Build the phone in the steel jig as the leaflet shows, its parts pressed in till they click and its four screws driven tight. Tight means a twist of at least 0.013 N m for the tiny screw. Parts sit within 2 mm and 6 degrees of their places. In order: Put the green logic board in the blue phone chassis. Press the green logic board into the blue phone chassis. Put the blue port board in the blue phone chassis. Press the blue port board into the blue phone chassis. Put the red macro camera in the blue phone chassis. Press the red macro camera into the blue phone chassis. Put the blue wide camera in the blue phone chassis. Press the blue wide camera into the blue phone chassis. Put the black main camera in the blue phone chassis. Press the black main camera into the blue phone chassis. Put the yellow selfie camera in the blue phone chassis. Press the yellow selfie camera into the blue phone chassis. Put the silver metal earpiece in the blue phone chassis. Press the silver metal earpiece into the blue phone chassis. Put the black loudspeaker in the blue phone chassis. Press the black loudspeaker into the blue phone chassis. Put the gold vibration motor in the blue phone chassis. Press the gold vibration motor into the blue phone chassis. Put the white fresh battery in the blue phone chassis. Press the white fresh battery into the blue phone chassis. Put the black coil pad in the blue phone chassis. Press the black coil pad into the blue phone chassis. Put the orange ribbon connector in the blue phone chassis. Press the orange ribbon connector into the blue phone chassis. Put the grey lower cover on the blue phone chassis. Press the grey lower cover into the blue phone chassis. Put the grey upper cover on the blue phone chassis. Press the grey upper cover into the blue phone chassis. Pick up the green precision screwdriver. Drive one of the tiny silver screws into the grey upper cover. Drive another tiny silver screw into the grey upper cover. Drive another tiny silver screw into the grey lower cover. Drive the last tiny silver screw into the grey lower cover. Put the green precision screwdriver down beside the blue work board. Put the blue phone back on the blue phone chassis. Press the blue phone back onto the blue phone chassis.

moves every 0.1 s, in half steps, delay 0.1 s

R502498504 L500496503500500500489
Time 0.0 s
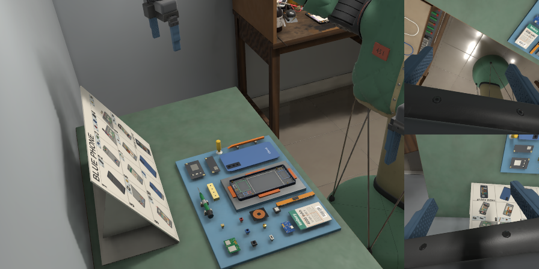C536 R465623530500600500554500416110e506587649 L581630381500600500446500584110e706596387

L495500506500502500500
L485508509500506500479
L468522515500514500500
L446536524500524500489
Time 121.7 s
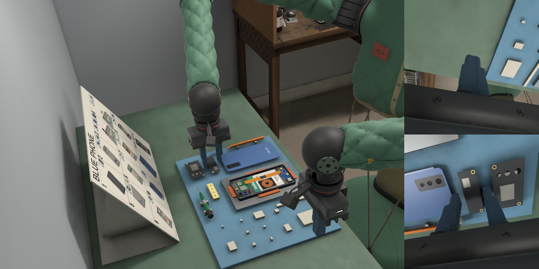C536 R490700486500600500405500470033e497595603 L545677397500600500470500595000e670601385

Re492524491
R502498501
hold
R500498503500502500467
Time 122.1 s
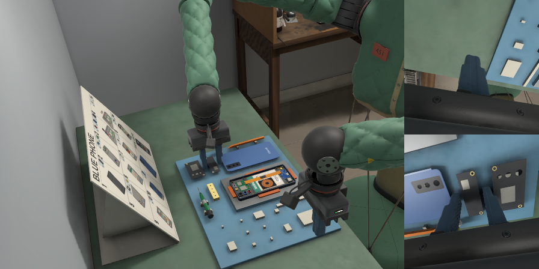C536 R490702485500600500405500470033e496598603 L545677397500600500470500595000e670601385

R500498503
hold
hold
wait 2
R500488503
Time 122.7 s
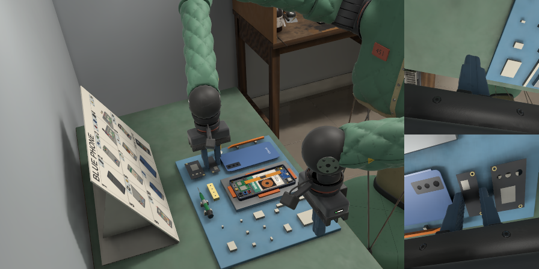C536 R490702485500600500404500471024e496598603 L545677397500600500470500595000e670601385

R503476502
R511464499
R522460494
R538464487
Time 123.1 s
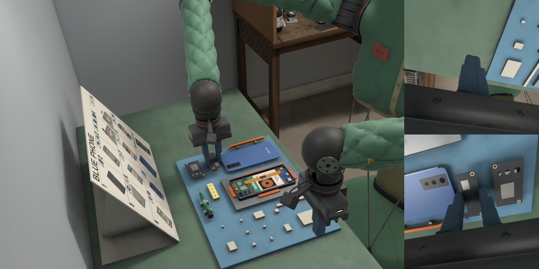C536 R491697485500600500404500471024e497596604 L545677397500600500470500595000e670601385

R554474479
R571484474e509490456
R582490470e512488446
R590494466e513492441
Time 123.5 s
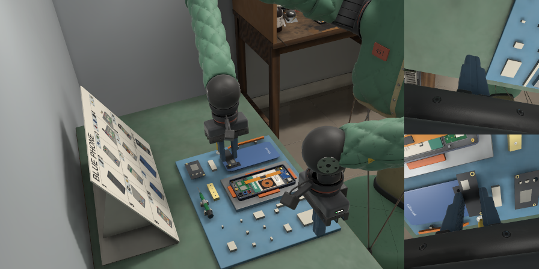C536 R504692480500600500404500471024e499592600 L545677397500600500470500595000e670601385

R593496466e513496439
R593498466498498499500e513500434
R586498468e514498440
R578502472
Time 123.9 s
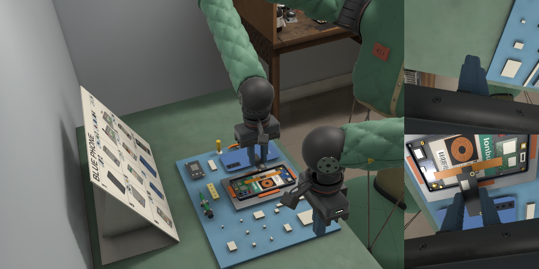C536 R524692471500600500405500470024e503588588 L545677397500600500470500595000e670601385

R564504477500500500500
R550508481
R537512488
R522512494
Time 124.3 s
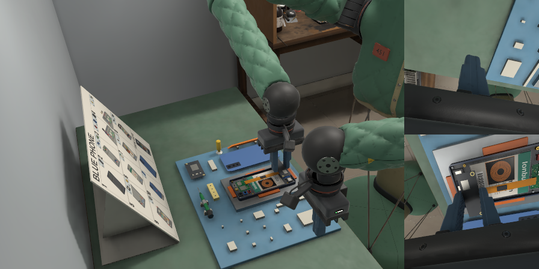C536 R537694466500600500405500470024e506586578 L545677397500600500470500595000e670601386

R508510499
hold
R500500503
hold
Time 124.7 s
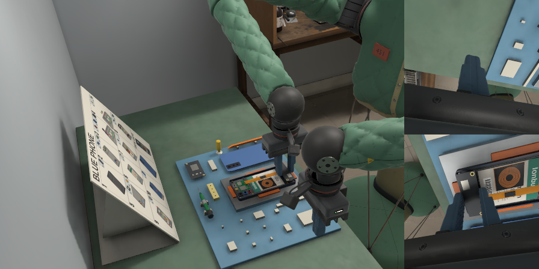C536 R539696465500600500405500470024e507587576 L545677397500600500470500595000e670601386

hold
R502502504
R502506504
R502506504
R502502501
R502500501
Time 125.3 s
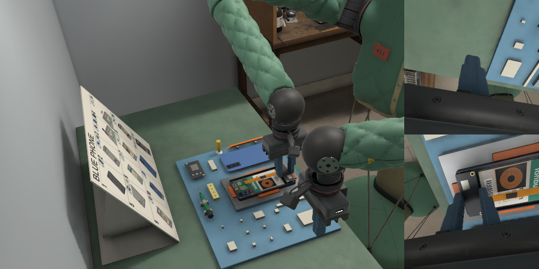C536 R539698465500600500405500470024e506588576 L545677397500600500470500595000e670601386

R500498503499500502510
R500498503499500502505
hold
hold
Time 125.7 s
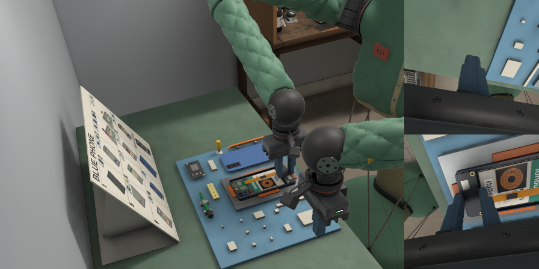C536 R539698465500600500405500470032e506588575 L545677397500600500470500595000e670601386

hold
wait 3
R500496503
R500492503
hold
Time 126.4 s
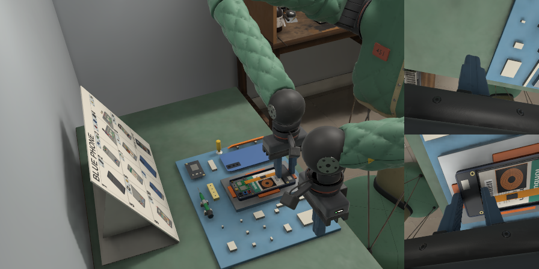C536 R539698465500600500405500470029e506588575 L545677397500600500470500595000e670601386

R502496504
R502498504500500500471
hold
R500496503
hold
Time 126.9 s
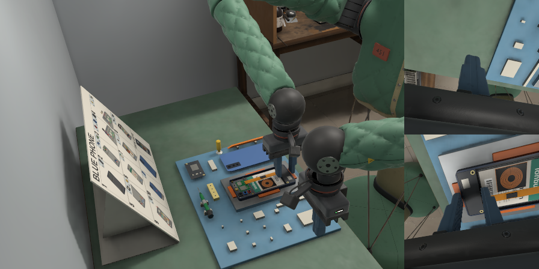C536 R539698465500600500405500470029e507588576 L545677397500600500470500595000e670601386

hold
hold
hold
hold
